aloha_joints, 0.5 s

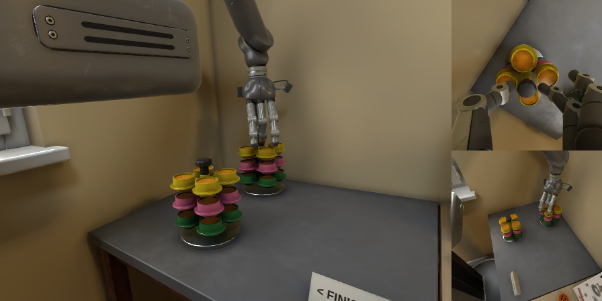R joints -22 51 -12 87 0 50 135, 660 150 182, 0 0 -100, -80 -60 0, 44, tips 0 -35 176, 30 86 177, 0 33 178, -30 93 176. Torso joints 923. Camera -59 -277 324, 76 61 -22, 61 -79 -8
[-0.389, 0.897, -0.206, 1.516, 0.000, 0.876, 2.360, 0.29, 0.000, -0.035, 0.176, 0.030, 0.086, 0.177, 0.000, 0.033, 0.178, -0.030, 0.093, 0.176, 0.923]

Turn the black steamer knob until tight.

[-0.222, 0.890, 0.037, 1.511, -0.277, 0.870, 1.536, 0.29, 0.000, -0.035, 0.176, 0.030, 0.081, 0.179, 0.000, 0.032, 0.178, -0.030, 0.086, 0.178, 0.924]
